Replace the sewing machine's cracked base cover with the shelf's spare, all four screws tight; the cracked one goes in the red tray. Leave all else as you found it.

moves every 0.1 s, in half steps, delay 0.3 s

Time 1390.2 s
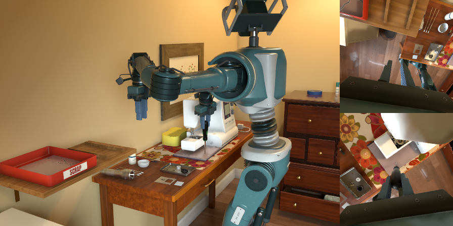C512 R541609680501597526569480570025e573533729 L470573573500600501547500588024e494531503

R500500498499394470500
R500500498499394470500e487474493
R500500498499394472500
R502500500500400474500
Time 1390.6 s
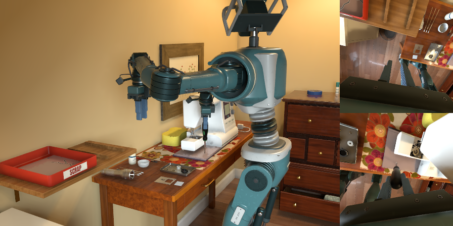C512 R540609680501597526493474596025e572529728 L470573573500600501547500588024e494531503

R502504500500438482500
R500506502499478494500
R500506502
hold
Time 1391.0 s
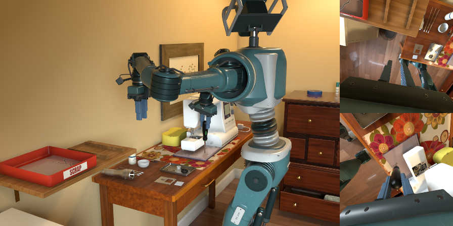C512 R541609680501597526426483565025e569525727 L470573573500600501547500588024e494531503

hold
R500504502501546512500
R500504502500590524500
R500504502501606530500
R500504502501608530500e509520505
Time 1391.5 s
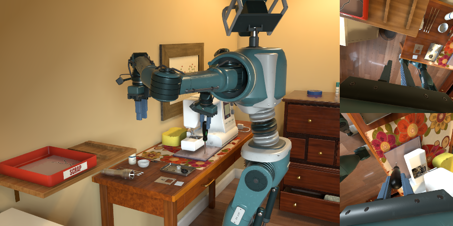C512 R541609680501597526426483565025e569525727 L470573573500600501547500588024e494531503

R500504504501608530500
R500504504501608530500
R502504504501608530500
R502504504499610530500
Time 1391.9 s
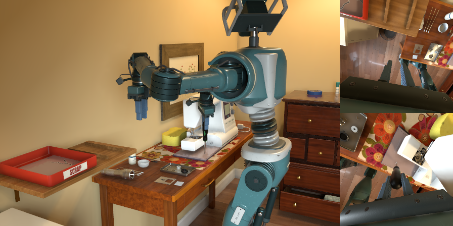C512 R540609680501596527497474596025e571530728 L470573573500600501547500588024e494531503

R502504504499610530500
R502504502501608528500e511520505
R502504502501608528500
R502504502501608530500
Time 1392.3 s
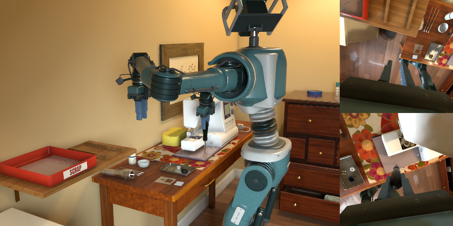C512 R541609680501596526572481567025e574535730 L470573573500600501547500588024e494531503

R504506502501608530500
R502506502501608530500
R502504500501608530500e512524503
R502506500499608530500
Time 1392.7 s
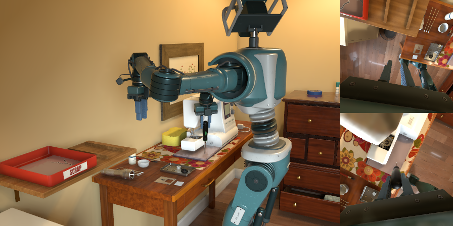C512 R541609680501596527600501494025e576540730 L470573573500600501547500588024e494531503

R502506500499608530500
R502506500499610530500e510520499
R500506500499610528500
R500506500499608528500
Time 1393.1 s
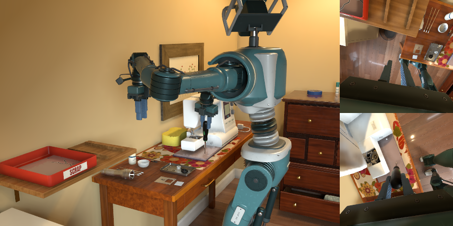C512 R541609680500596527563520425025e578545730 L470573573500600501547500588024e494531503

R502506500501608530500
R502506500501608530500
R500506500501608528500
R498506500499608528500e510522497
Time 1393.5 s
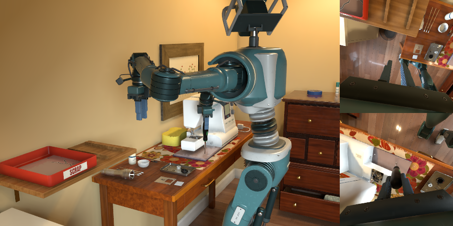C512 R541609680501596526486526405025e579550729 L470573573500600501547500588024e494531503

R500506500501608528500
R500506500501610530500
R500506502501610530500
R500504502498602526500
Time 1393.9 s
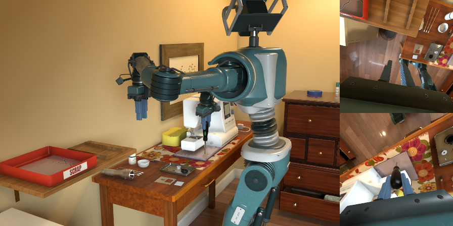C512 R541610680501596526424518438025e580554729 L470573573500600501547500588024e494531503

R500500502499564516500
R500498502498516504500
R502496502499462488500
R502498500500418476500e485462509
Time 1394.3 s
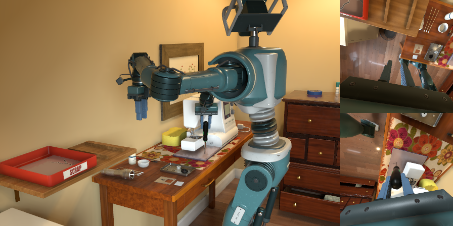C512 R541610680500596526401496516025e583561727 L470573573500600501547500588024e494531503

R502500500499398472500e481446512
R502498502499394470500
R502498502499394472500
R500500502499394472500
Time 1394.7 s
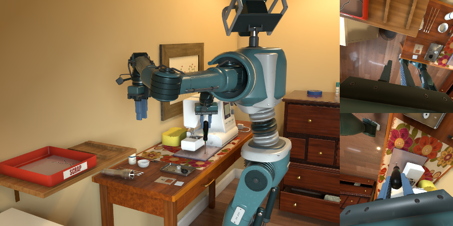C512 R541609680501597526403506479025e581554729 L470573573500600501547500588024e494531503

R500500502497394472500e492470503
R500498502499394470500
R500498502499394470500
R500500500499394472500
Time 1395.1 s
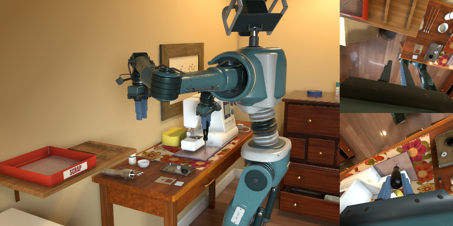C512 R542609680501597526451523416025e579548730 L470573573500600501547500588024e494531503

R498500500497394472500
R498498502497394470500
R498498502499394470500e490472501
R498500500499394472500
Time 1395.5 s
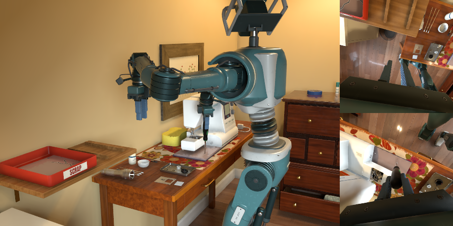C512 R542609680501597526521525406025e578544730 L470573573500600501547500588024e494531503

R498500500499394472500
R498498500497394472500
R498498500497394470500
R498500500499394470500
